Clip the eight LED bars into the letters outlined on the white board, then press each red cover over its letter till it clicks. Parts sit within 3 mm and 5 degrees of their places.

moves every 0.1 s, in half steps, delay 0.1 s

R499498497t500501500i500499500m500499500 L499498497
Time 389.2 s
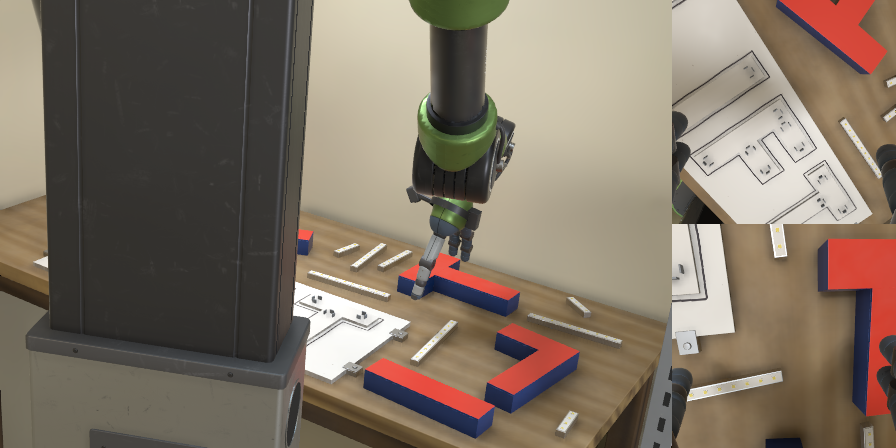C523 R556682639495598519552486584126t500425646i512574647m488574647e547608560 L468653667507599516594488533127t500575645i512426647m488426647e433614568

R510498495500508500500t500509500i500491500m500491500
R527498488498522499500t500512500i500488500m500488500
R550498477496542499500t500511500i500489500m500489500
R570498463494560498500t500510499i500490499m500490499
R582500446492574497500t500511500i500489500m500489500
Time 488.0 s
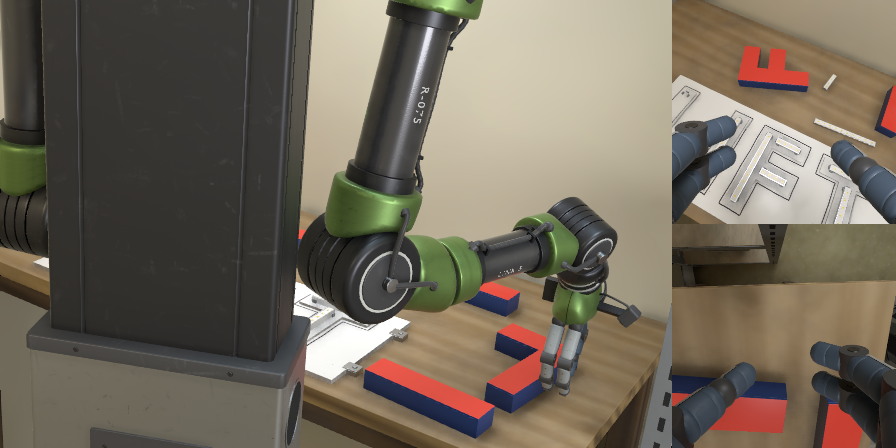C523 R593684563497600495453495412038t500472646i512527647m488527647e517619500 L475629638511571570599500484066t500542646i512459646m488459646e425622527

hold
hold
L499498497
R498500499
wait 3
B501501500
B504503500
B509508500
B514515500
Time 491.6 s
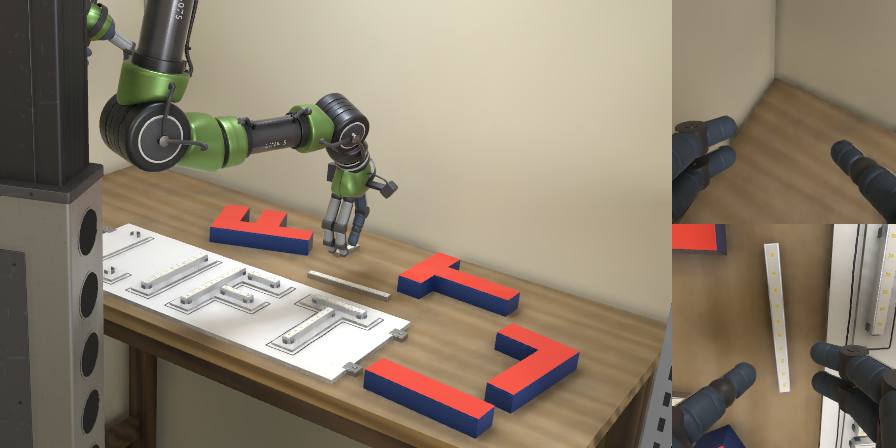C523 R518684665497600495454494411038t500472646i512527647m488527647e443619600 L399629739511571570599500485067t500542646i512459646m488459646e351622626

hold
hold
hold
hold
hold
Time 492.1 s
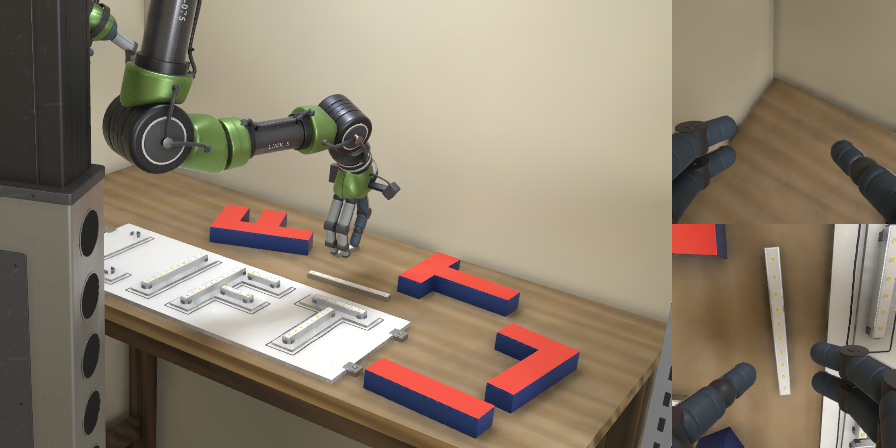C523 R519684665497600495454494411038t500472646i512527647m488527647e444619600 L400629739510571570599500485067t500542646i512459646m488459646e351622626

hold
R506516494
R511534493500502500500
R513546492
R511546493
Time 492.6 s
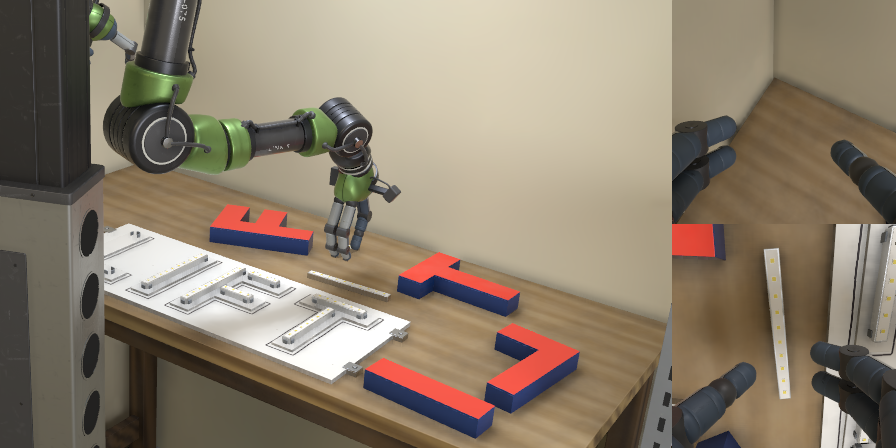C523 R519686665497600495454494412038t500472646i512527647m488527647e444620601 L400629738510571570599500485067t500542646i512459646m488459646e351622627

R506534494
hold
hold
hold
hold
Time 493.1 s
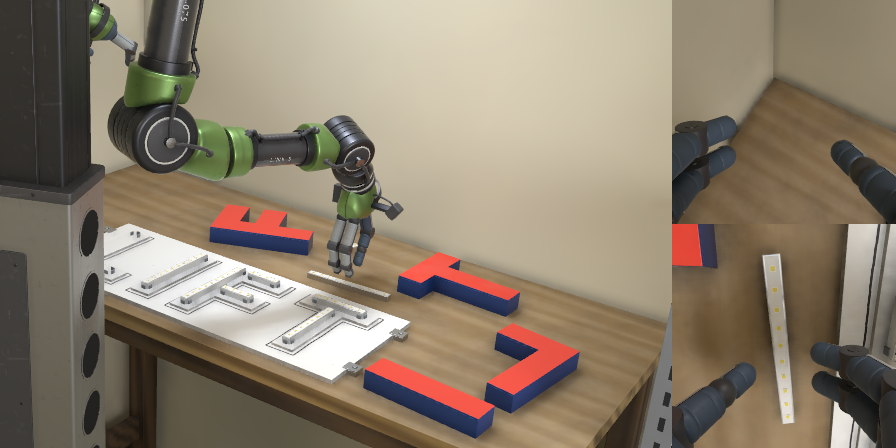C523 R521692664497600495453494412038t500472646i512527647m488527647e445620602 L400629739510571570599500485067t500542646i512459646m488459646e351622627

R500514500t500504500i500495500m500496500
R500530500t500505500m500495500
R500540500t500505500i500495500m500495500
R498542499501500498500t500505500i500495500m500495500
R499534497t500505500i500495500m500495500
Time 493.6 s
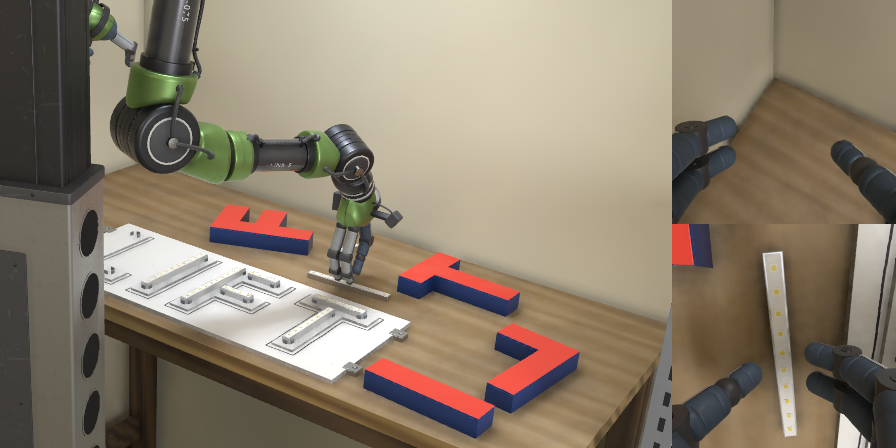C523 R521697664497600495453494412029t500476645i512522647m488522647e446620603 L400629739510571570599500485067t500542646i512459646m488459646e351622627

R499524497t500505500i500495500m500495500
Rt500505500i500494500m500495500
Rt500505500i500494500m500495500
Rt500505500i500494500m500495500
Rt500505500i500494500m500495500
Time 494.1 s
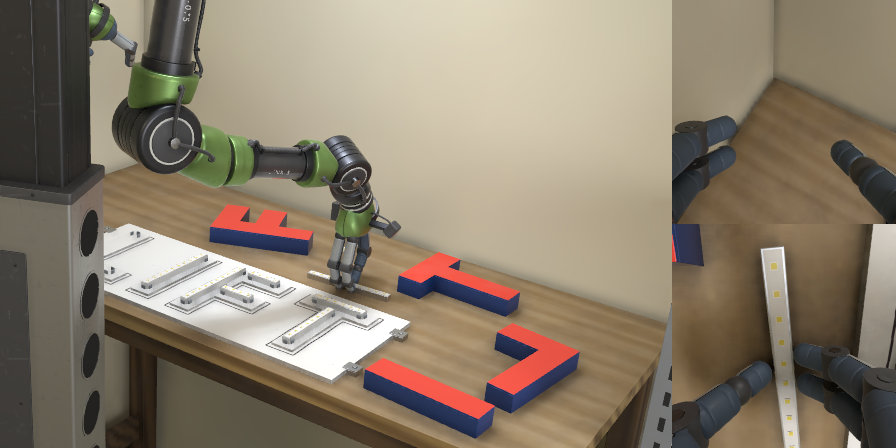C523 R521701664498600495453495412014t500483645i512514647m488515647e446620603 L400629739510571570599500485067t500542646i512459646m488459646e351622627

Rt500503500i500497500m500495500
Rt500501499i500498499m500499499
Rt500508497i500494497m500495498
Rt500514494i500489495m500490496
Rt500518492i500486494m500487495
hold
R498496499
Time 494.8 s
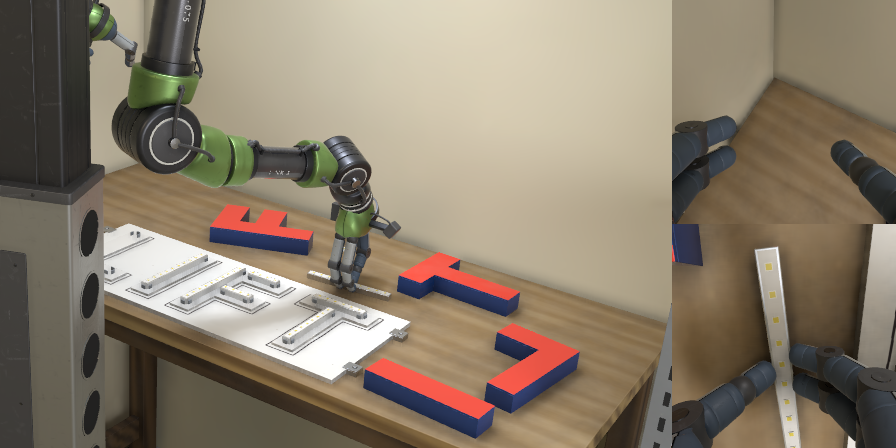C523 R521701664498600495453495412009t500486645i512512647m488512646e446620603 L400629739510571570599500485067t500542646i512459646m488459646e351622627

R497474501
R490446509500496500500
R471424530500484500500
R445418555502472501500
R419430575501460503500
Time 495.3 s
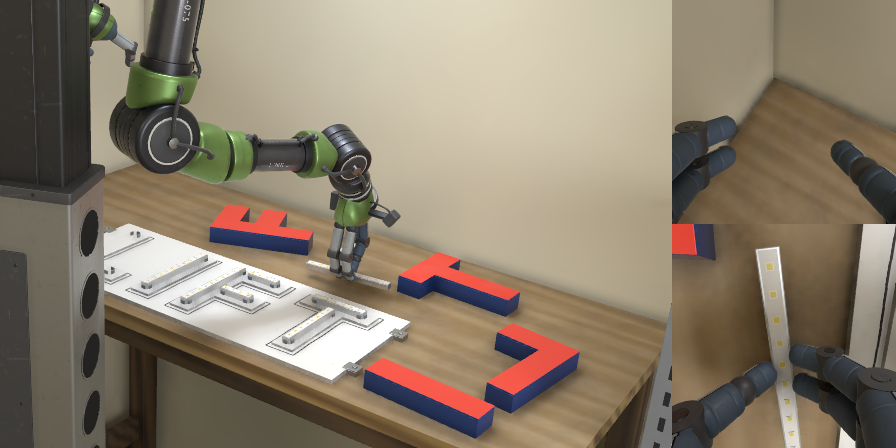C523 R520695666498600495455495411008t500487645i512512647m488512646e445620602 L400629739510571570599500485067t500542646i512459646m488459646e351622627

R400446586501452503500
R387466588499446502500
R378480583501444503500
R368490575501444503500
R361496564501444503500
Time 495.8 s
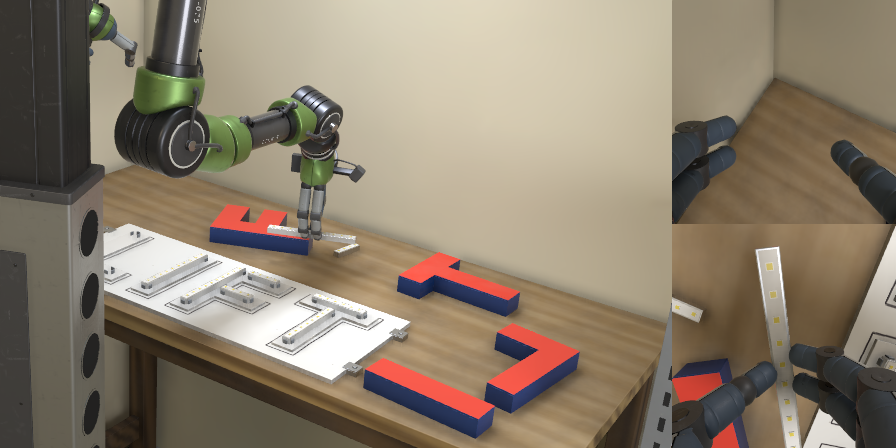C523 R501684682499600494486494401008t500487645i512512647m488512646e450620597 L400629739510571570599500485067t500542646i512459646m488459646e351622627

R354498553501444503500
R351500544501446504500
R349500532501446504500
R347500521501446504500
R345500507501444503500
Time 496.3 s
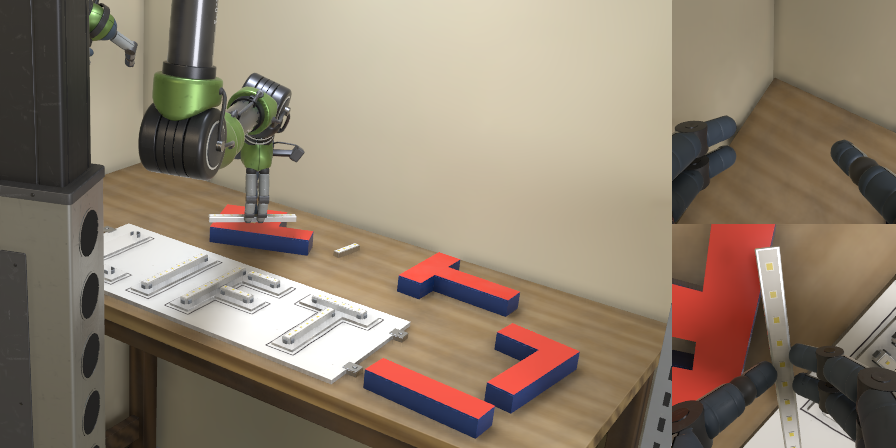C523 R473684693501600494523494403008t500487645i512512647m488512646e458620596 L400629739510571570599500485067t500542646i512459646m488459646e351622627

R344500497501444503500
R346502485499446504500
R348502475499446504500
R349506465499446504500
R353510453499446504500t500515493m500487494
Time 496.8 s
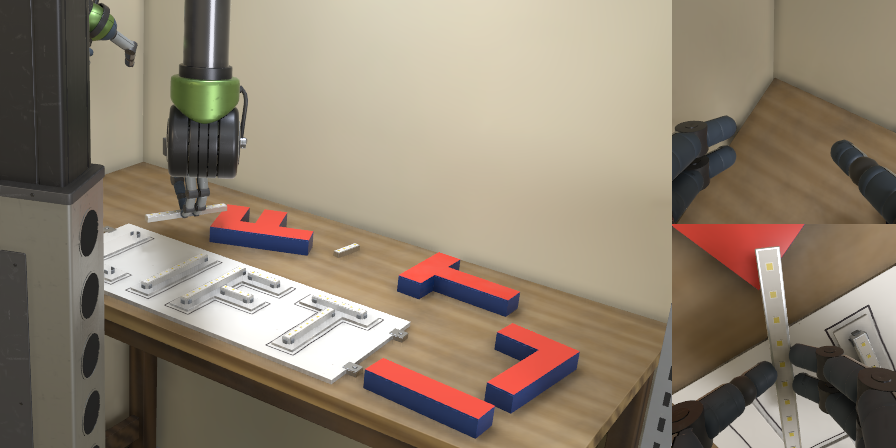C523 R443684693502600494557494418008t500487645i512512647m488512646e464621597 L400629738510571570599500485067t500542646i512459646m488459646e351622626

R358522444499448504500
R371532438499452504500
R401544449499462502500
R435550462499474502500
R466540477
